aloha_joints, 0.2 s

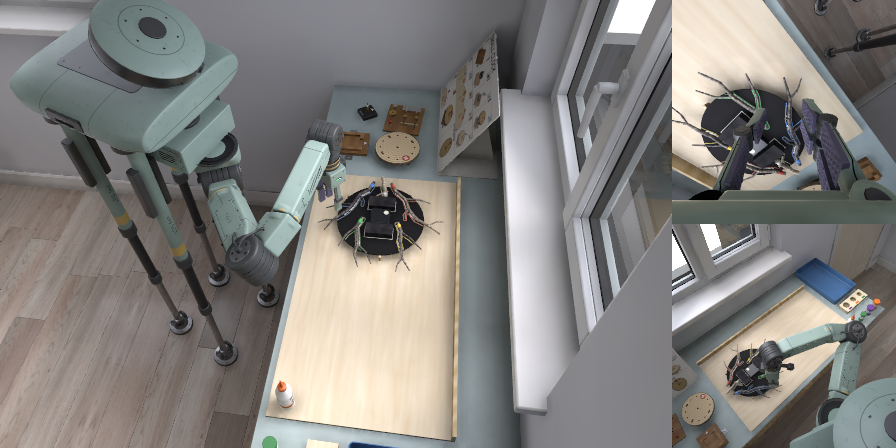R joints 44 98 -63 135 -65 102 -152, 498 128 142, 0 0 -100, -93 37 0, 45. Torso joints 572. Base. Camera 1064 -716 1338, -34 51 -79, 87 50 -5
[0.768, 1.717, -1.105, 2.365, -1.133, 1.777, -2.653, 0.37, 0.572, 0.000, 0.000, 0.000]

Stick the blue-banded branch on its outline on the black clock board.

[0.927, 1.730, -1.045, 2.389, -1.066, 1.797, -2.767, 0.67, 0.573, 0.000, 0.000, 0.000]
